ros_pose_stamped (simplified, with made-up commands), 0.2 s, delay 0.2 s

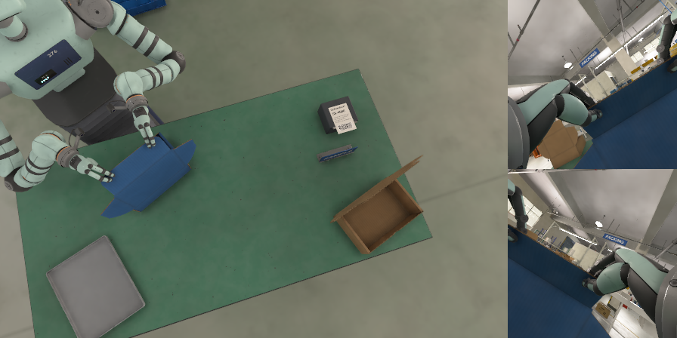R 544 -74 299, 71 35 -61, 65 0 76, 0, tips 14 34 103, 18 44 105, 3 43 105. L 543 78 299, 71 -34 -62, -66 -1 -75, 0, tips 14 -35 103, 17 -44 105, 4 -44 105. Base. Camera 999 99 1259, -18 17 -97, 67 74 0
right_pose: {position: {x: 0.5442, y: -0.0744, z: 0.2993}, orientation: {x: 0.579, y: 0.686, z: 0.403, w: 0.175}}
right_gripper: {position: 0.0000}
right_thumb: {thumb_x: 0.0139, thumb_y: 0.0344, thumb_z: 0.1034}
right_index: {index_x: 0.0185, index_y: 0.0440, index_z: 0.1052}
right_middle: {middle_x: 0.0028, middle_y: 0.0431, middle_z: 0.1053}
left_pose: {position: {x: 0.5434, y: 0.0781, z: 0.2987}, orientation: {x: -0.588, y: 0.681, z: -0.399, w: 0.178}}
left_gripper: {position: 0.0000}
left_thumb: {thumb_x: 0.0135, thumb_y: -0.0348, thumb_z: 0.1032}
left_index: {index_x: 0.0171, index_y: -0.0441, index_z: 0.1055}
left_middle: {middle_x: 0.0042, middle_y: -0.0440, middle_z: 0.1048}
base: {forward: 0.0000, left: 0.0000, turn_left: 0.000}

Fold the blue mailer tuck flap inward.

right_pose: {position: {x: 0.5376, y: -0.0746, z: 0.2671}, orientation: {x: 0.517, y: 0.654, z: 0.480, w: 0.273}}
right_thumb: {thumb_x: 0.0161, thumb_y: 0.0588, thumb_z: 0.0902}
right_index: {index_x: 0.0157, index_y: 0.0262, index_z: 0.0959}
right_middle: {middle_x: 0.0043, middle_y: 0.0320, middle_z: 0.0991}
left_pose: {position: {x: 0.5364, y: 0.0786, z: 0.2667}, orientation: {x: -0.524, y: 0.650, z: -0.477, w: 0.274}}
left_gripper: {position: 0.0001}
left_thumb: {thumb_x: 0.0156, thumb_y: -0.0588, thumb_z: 0.0912}
left_index: {index_x: 0.0161, index_y: -0.0232, index_z: 0.0945}
left_middle: {middle_x: 0.0042, middle_y: -0.0342, middle_z: 0.0995}
base: {forward: 0.0001, left: 0.0000, turn_left: 0.000}
